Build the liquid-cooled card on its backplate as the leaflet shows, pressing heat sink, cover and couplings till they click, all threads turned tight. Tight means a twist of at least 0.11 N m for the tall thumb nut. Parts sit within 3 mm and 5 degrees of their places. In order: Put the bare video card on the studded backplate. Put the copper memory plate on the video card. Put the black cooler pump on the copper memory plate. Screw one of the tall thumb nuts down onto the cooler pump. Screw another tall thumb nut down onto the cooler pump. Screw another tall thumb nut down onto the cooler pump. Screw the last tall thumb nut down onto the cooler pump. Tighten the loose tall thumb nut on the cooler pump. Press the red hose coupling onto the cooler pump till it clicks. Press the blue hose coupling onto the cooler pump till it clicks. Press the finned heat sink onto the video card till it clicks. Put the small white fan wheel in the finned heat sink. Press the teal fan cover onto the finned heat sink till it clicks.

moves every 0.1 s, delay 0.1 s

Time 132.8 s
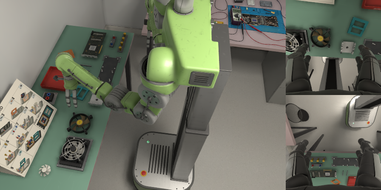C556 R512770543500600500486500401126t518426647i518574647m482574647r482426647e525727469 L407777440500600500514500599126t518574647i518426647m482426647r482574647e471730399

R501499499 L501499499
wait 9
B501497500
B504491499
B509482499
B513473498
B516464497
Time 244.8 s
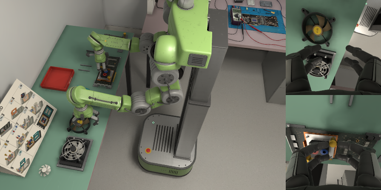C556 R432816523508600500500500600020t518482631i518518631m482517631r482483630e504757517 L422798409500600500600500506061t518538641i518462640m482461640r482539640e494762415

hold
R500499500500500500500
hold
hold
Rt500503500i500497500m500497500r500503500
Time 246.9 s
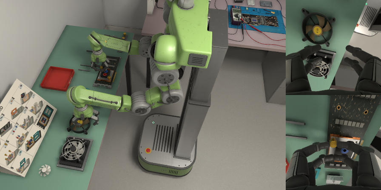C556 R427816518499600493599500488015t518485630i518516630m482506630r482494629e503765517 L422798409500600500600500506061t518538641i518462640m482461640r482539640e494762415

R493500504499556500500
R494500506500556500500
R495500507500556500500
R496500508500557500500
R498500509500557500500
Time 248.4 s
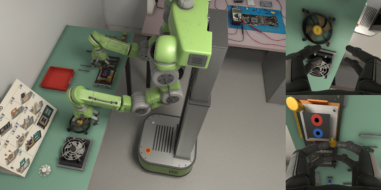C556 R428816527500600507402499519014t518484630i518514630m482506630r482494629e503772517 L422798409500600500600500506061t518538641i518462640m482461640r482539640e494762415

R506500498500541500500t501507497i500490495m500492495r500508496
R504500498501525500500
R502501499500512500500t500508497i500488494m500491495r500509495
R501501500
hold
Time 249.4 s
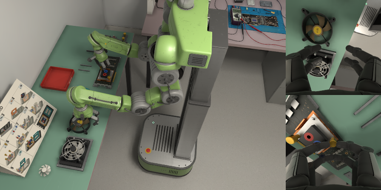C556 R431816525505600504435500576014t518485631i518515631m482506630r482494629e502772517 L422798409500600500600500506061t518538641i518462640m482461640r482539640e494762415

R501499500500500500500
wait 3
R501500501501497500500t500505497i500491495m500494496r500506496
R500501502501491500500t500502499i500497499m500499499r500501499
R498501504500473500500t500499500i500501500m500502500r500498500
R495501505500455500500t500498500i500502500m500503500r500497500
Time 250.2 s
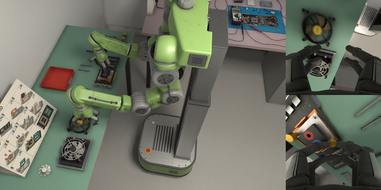C556 R430816526505600505430499571014t518485631i518515631m482506630r482494629e502772517 L422798409500600500600500506061t518538641i518462640m482461640r482539640e494762415

R493501504501447500500t500498500i500503500m500503500r500497500
R493500503501445500500t500497500i500503500m500503500r500497500
R493500501500445500500t500495500i500505500m500507500r500493500
R493499499500445500500t500497500i500502500m500509501r500492501
R493499496500445500500t500501500i500499500r500493501
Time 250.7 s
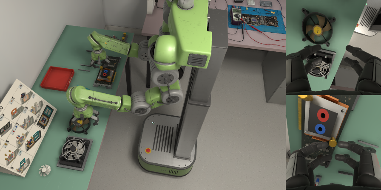C556 R426816527498600507404500473023t518480631i518519631m482512630r482488629e502771517 L422798409500600500600500506061t518538641i518462640m482461640r482539640e494762415

R494499495500445501500i500498500m500504501
R495499494500445501500m500501500
R497499493500445500500
R499500492500445500500
R500500492500445500500
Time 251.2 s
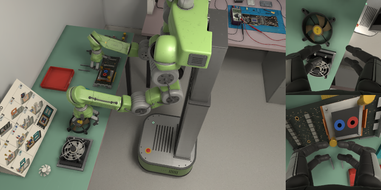C556 R423816524493600501475499403020t518482631i518518631m482517631r482482630e503770517 L422798409500600500600500506061t518538641i518462640m482461640r482539640e494762415

R501499492500445500500
R504499492500445500500
R505499493500445501500
R506499494500445501500
R508500495500445500500
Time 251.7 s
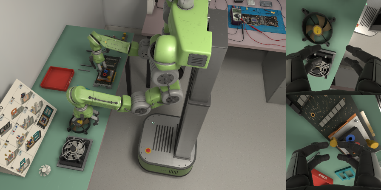C556 R424816519495600494572500430020t518482631i518518631m482517631r482482630e503768517 L422798409500600500600500506061t518538641i518462640m482461640r482539640e494762415

R509500497500445500500
R509499499500445500500
R509499500500444500500
R509499502500444500500
R509500504500445500500
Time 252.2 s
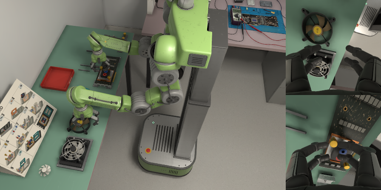C556 R428816518502600493596500528020t518482631i518518631m482517631r482482630e503764517 L422798409500600500600500506061t518538641i518462640m482461640r482539640e494762415

R508499505500445501500
R507499506500445500500
R505499507500445500500
R503500508500447500500
R502500506500460500500
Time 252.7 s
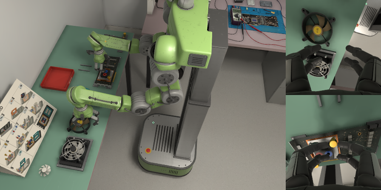C556 R432816521507600498524500597020t518482631i518518631m482517631r482482630e504760517 L422798409500600500600500506061t518538641i518462640m482461640r482539640e494762415

R502499504500476500500
R501499502500489501500
hold
R501499500500500500500
hold
Rt500503500i500497500m500497500r500503500
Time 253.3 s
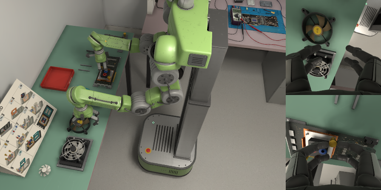C556 R432816523507600501492500600020t518482631i518518631m482517631r482482630e504758517 L422798409500600500600500506061t518538641i518462640m482461640r482539640e494762415

R500500500t500505500i500495500m500495500r500505500
Ri500495500
R501500500500501500500t500499500i500499500m500495500r500505500
R501500500500502500500i500500499m500495500r500505500
R501501499500505500500m500495500r500505500
R501500498500510500500m500495500r500505500
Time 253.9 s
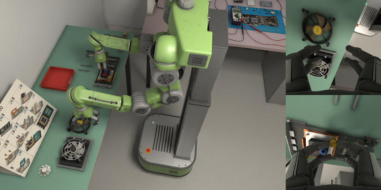C556 R432816523507600501494500600016t518483631i518516631m482511631r482489630e504758517 L422798409500600500600500506061t518538641i518462640m482461640r482539640e494762415

R501499497500519500500m500495500r500505500
R501500496500529500500t500502500i500499500m500499500r500501500
R500500494500541500500t500505498i500495498m500497497r500503497
R498500493500551500500m500496497r500504497
R496500493500555500500t500505498i500493498m500495497r500505497
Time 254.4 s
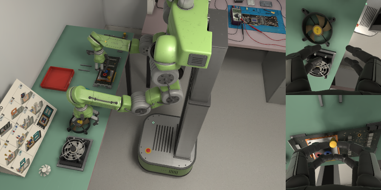C556 R431816521507600497539500592016t518484631i518516630m482507631r482493630e504760517 L422798409500600500600500506061t518538641i518462640m482461640r482539640e494762415

R494500494500556500500
R493500496500557500500i500493497
R493500497499556500500
R493500499499556500500
R492500501500556500500
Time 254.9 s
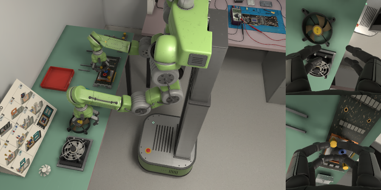C556 R428816518501600493599500511014t518486631i518516631m482506630r482494629e503765517 L422798409500600500600500506061t518538641i518462640m482461640r482539640e494762415

R493500502500556500500
R493500504500556500500
R494501506500557500500
R495500507500557501500
R497500508500556500500
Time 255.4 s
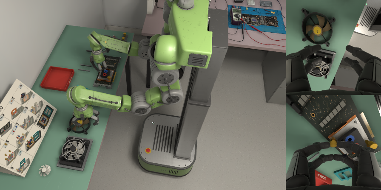C556 R424816520494600495557499418014t518485631i518516630m482506630r482494629e503769517 L422798409500600500600500506061t518538641i518462640m482461640r482539640e494762415

R499500508500556500500
R500500508500556500500
R502500508500556500500
R504501508500557500500
R506501507500557500500
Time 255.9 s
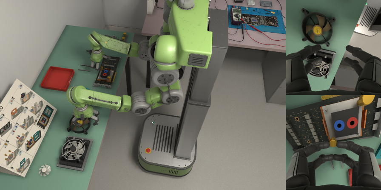C556 R423816524493600502456499410014t518485631i518515630m482506630r482494629e502771517 L422798409500600500600500506061t518538641i518462640m482461640r482539640e494762415

R507500506501556500500
R509500504501557500500
R509501502500557500500
R509501500500556500500
R509500498500556500500
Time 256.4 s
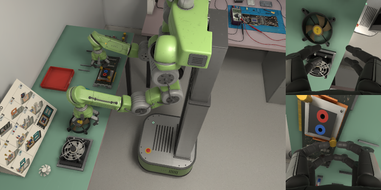C556 R427816527498600507401499486014t518485631i518515630m482506630r482494629e502772517 L422798409500600500600500506061t518538641i518462640m482461640r482539640e494762415

R508501497500554500500
R506501497500541500500t501505497i500492496m500494497r500506497
R504500498500525500500
R502500499500512500500t500507497i500491495m500493496r500507496
hold
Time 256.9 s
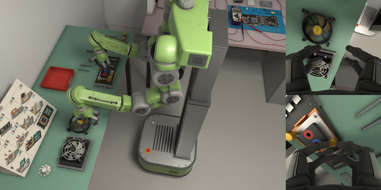C556 R430816526504600505428499569014t518485631i518515630m482506630r482494629e502773517 L422798409500600500600500506061t518538641i518462640m482461640r482539640e494762415

Rt500508496i500489494m500491495r500509495
hold
Rt500506497i500491496m500493496r500507496
R500500500500498499500t500502499i500497499m500498499r500502499
R499501501500492499500t500499500i500501500m500501500r500499500
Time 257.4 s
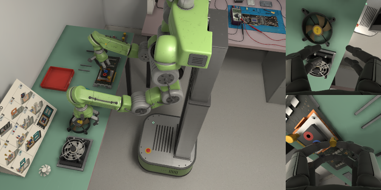C556 R431816526504600505433499574014t519485631i518515630m482506630r482494629e502773517 L422798409500600500600500506061t518538641i518462640m482461640r482539640e494762415

R497501503500474500500t500498500
R495500504501455501500t500498500i500503500m500502500r500498500
R494500504501446501500t500497500i500503500m500502499r500498499
R493500502500445500500t500496500i500505500m500506500r500494500
R493499500500446500500t500497500i500502500m500509500r500491500
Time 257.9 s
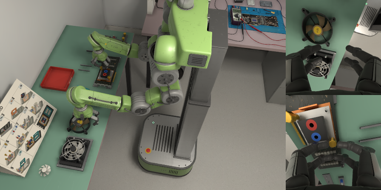C556 R428816527501600507403499523019t518482631i518517630m482508630r482492630e502773517 L422798409500600500600500506061t518538641i518462640m482461640r482539640e494762415

R493499499500445500500t500501500i500500501m500508501r500492501
R493499497501445500500i500498500
R494499495501445501500
R496499493500445501500t500501500i500499500
R497499493500445500500
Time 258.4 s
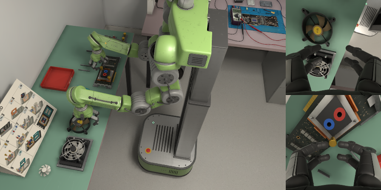C556 R424816526494600505431500428020t518482631i518518630m482517630r482483630e502771517 L422798409500600500600500506061t518538641i518462640m482461640r482539640e494762415

R498499493500446500500e499493500 Le499501500
R500500492500446500500m500501500
R502500492500445500500
R504500492500445500500
R505499493500445500500
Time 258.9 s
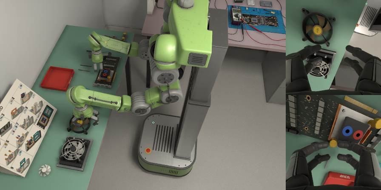C556 R422816522493600498517500402020t518482631i518517631m482517630r482483630e503769517 L422798409500600500600500506061t518538641i518462640m482461640r482539640e494762415

R507499494500445500500
R508499495500445501500
R508499497500446501500
R509499498500446500500
R509499500500445500500
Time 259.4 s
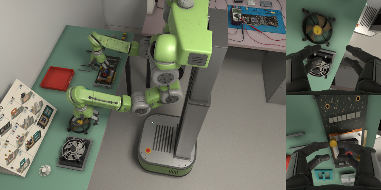C556 R426816518498600493597500476020t518482631i518517631m482518630r482483630e503766517 L422798409500600500600500506061t518538641i518462640m482461640r482539640e494762415

R509500502500445500500
R509500504501445500500
R508500505501445500500
R506499506500445500500
R505499508500445500500
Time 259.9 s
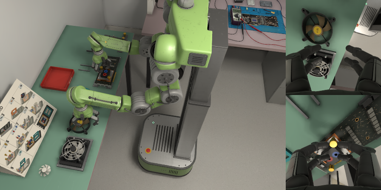C556 R430816519505600495577500564020t518482631i518517631m482518630r482483630e504762517 L422798409500600500600500506061t518538641i518462640m482461640r482539640e494762415

R504499508500448500500
R502500506500461500500
R501499504500476500500
R501499502500488500500
hold
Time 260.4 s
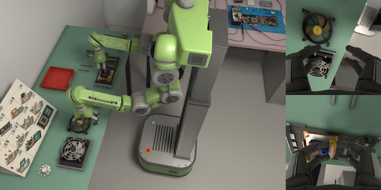C556 R432816523507600500496500600020t518482631i518517631m482518630r482483630e504759517 L422798409500600500600500506061t518538641i518462640m482461640r482539640e494762415

hold
R501500500t500503500i500497500m500497500r500502500
R502500500500501500500t500505500i500495500m500495500r500504500
Rt500505500i500495500r500504500
R501500500500502500500t500499500i500500499m500495500r500504500
R501500500500505500500i500500499m500495500r500504500
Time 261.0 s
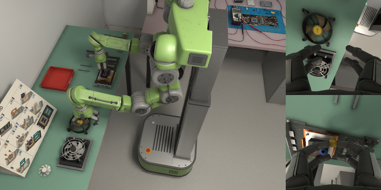C556 R432816523507600501494500600015t518485631i518515631m482514630r482486630e504759517 L422798409500600500600500506061t518538641i518462640m482461640r482539640e494762415

R501500499500510500500m500495500r500504500
R501500497500519500500m500495500r500504500
R501500496500529500500m500495500r500505500
R499500494500541500500m500495500e499502500 Le499501500
R497499493500551500500m500497500r500505500
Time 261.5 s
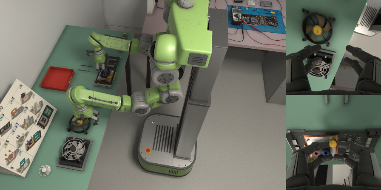C556 R432816522507600499516500599017t518483631i518516630m482508631r482491630e504760517 L422798409500600500600500506061t518538641i518462640m482461640r482539640e494762415

R496499493500556500500t500504498i500496498m500497497r500502498
R494499495500556501500t500507497i500492496m500494495r500506495
R493500496500556501500t500505498i500495498m500496497r500504497
R493500497499556500500i500494498m500495498
R493500499499556500500
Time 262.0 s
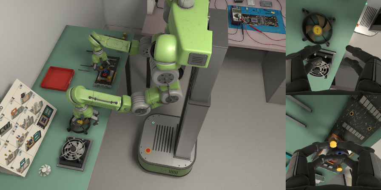C556 R429816518502600493595500531015t518485630i518515630m482505630r482493629e504764517 L422798409500600500600500506061t518538641i518462640m482461640r482539640e494762415

R493500501500557500500r500504498
R493500503500557500500
R494500504500556500500
R494500506499556500500
R496500507499556500500
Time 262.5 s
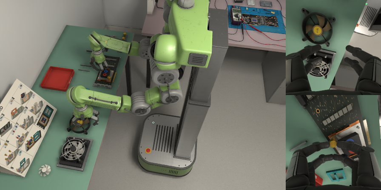C556 R424816519495600495573500431015t518485630i518515630m482505630r482493630e503767517 L422798409500600500600500506061t518538641i518462640m482461640r482539640e494762415

R497500508500557500500
R499500509500557500500
R501500509500556500500
R503500509500556500500
R505501508500557500500
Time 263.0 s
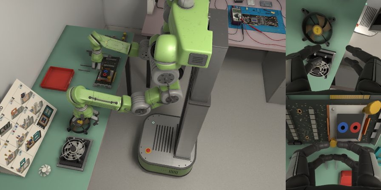C556 R423816524493600501474499403014t518485630i518515630m482505630r482493630e503770517 L422798409500600500600500506061t518538641i518462640m482461640r482539640e494762415

R507501507500557500500t500504499i500493497m500495497r500505497
R508501505500556500500
R509501504500556500500t500505498i500491496m500493496r500507496
R509501502500556500500
R510501500500557499500t500506497i500490495m500492495r500508495
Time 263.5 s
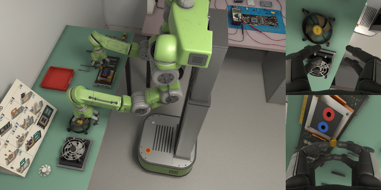C556 R426816527497600507403499476014t518485630i518515630m482505630r482493630e503771517 L422798409500600500600500506061t518538641i518462640m482461640r482539640e494762415

R510501498500557499500
R508501497500554500500t500507497i500489494m500491494r500509495
R506501497500541500500
R504501497500525500500
R502501499500512500500
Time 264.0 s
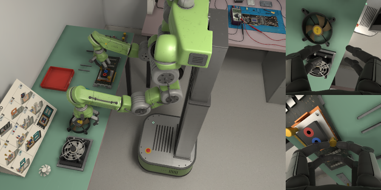C556 R430816526504600505426499567014t518485630i518515630m482505630r482493630e503772517 L422798409500600500600500506061t518538641i518462640m482461640r482539640e494762415

hold
hold
R501499500500500500500
hold
hold
hold
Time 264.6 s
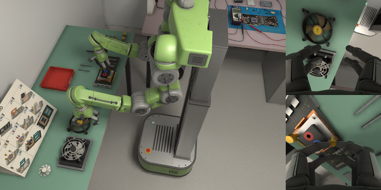C556 R431816526504600505433499574014t518485631i518515630m482505630r482493630e503772517 L422798409500600500600500506061t518538641i518462640m482461640r482539640e494762415

Rt500506497i500490495m500492495r500508496
R501500500t500503499i500496498m500497498r500503498
R501501500t500499500i500501500m500501500r500499500
Rm500502500r500498500
Rt500497500i500502500m500502500r500498500
R501500500501500499500t500497500i500503500m500502500r500498500
R501500500t500495500i500506500m500505500r500495500
R500499500500500500500i500506500m500511500r500491500
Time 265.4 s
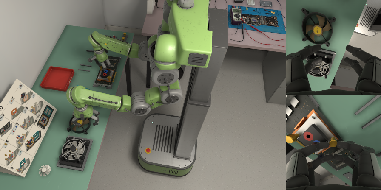C556 R431816526505600505433499574018t518483631i518517630m482507630r482491630e503772517 L422798409500600500600500506061t518538641i518462640m482461640r482539640e494762415

Rt500499500i500503500m500511500
Ri500499500
Rr500497500
hold
hold
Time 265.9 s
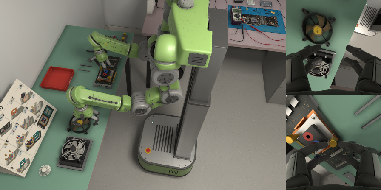C556 R431816526505600505433499574023t518480631i518519630m482519630r482481630e502772517 L422798409500600500600500506061t518538641i518462640m482461640r482539640e494762415

hold
R502485502500498500500t500499500i500501500m500501500r500498500
R503473506500494500500
R507476517500482500500
R512487528500468500500
R514494534500461500500
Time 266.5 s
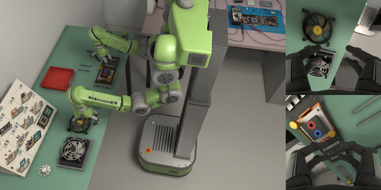C556 R432808529504600506424499565025t518480630i518520630m482520630r482480630e503770518 L422798409500600500600500506061t518538641i518462640m482461640r482539640e494762415

R514498535500460500500
R514500536500459500500
R514500535501459500500
R514499535501459500500
R514499535501459500500
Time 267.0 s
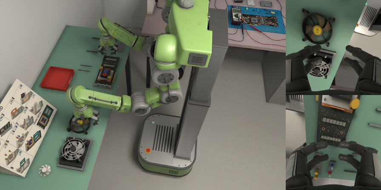C556 R440807550498600507401499486025t518480630i518520630m482520630r482479630e510769523 L422798409500600500600500506061t518538641i518462640m482461640r482539640e494762415

R514500535501459499500
R514500536501459499500
R514499536501459500500
R514500535501459500500
R514500535501459500500
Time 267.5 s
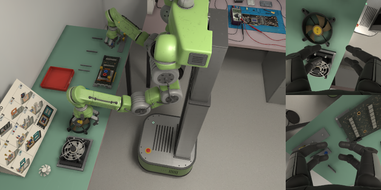C556 R447807570494600504440499420025t518480630i518520630m482520630r482479630e514767528 L422798409500600500600500506061t518538641i518462640m482461640r482539640e494762415

R514499535500459500500
R514499535500459500500
R514500535501459500500
R513503533501462500500
R511507528501467501500e498488515 Le499501500
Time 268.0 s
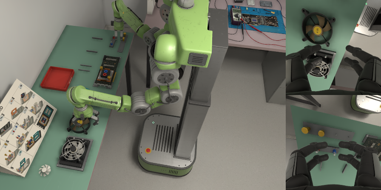C556 R454808589493600498513499401025t518480630i518520630m482520630r482479630e513762537 L422798409500600500600500506061t518538641i518462640m482461640r482539640e494762415

R507512516501480501500
R503515505501492500500
R501511500
R500504499
R501501499
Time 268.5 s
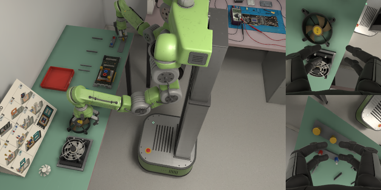C556 R456814596493600496538499407025t518480630i518520630m482520630r482479630e512760541 L422798409500600500600500506061t518538641i518462640m482461640r482539640e494762415

R501501499
hold
hold
hold
R500509499e500510499
R500517499501500500500e500513499
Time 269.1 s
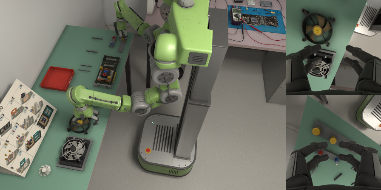C556 R456814596493600497537500407025t518480630i518520630m482520630r482479630e512761541 L422798409500600500600500506061t518538641i518462640m482461640r482539640e494762415

R500512499e500507499
Re500500499
hold
hold
Rt500503500i500498500m500498500r500502500
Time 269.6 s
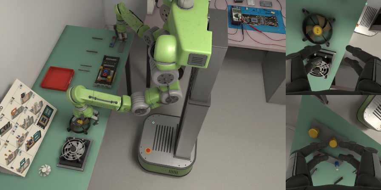C556 R456819596493600498537500407025t518480630i518520630m482520630r482479630e513764541 L422798409500600500600500506061t518538641i518462640m482461640r482539640e494763415

Rt500506500i500495500m500495500r500504500
R502499500
Ri500495500m500495500r500504500
Rt500499500i500495500m500495500r500504500
Rt500497500i500501500m500495500r500504501
